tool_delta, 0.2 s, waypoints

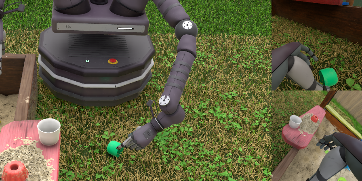R -403 735 1190, 0 100 0, 14 0 -99, 114, tips 15 -24 137, 21 109 141, 4 109 141, -13 110 136, -28 111 118. L 68 1109 1241, -56 77 32, 50 0 86, 52, tips 15 6 141, 15 -88 141, 6 -35 79, -9 -32 69, -22 -32 62. Camera 1204, 6 56 83, 99 -10 0

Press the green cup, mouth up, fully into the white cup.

R500500500 L486500541500500500499t500500499i500502500m500500500r500499501l500500500
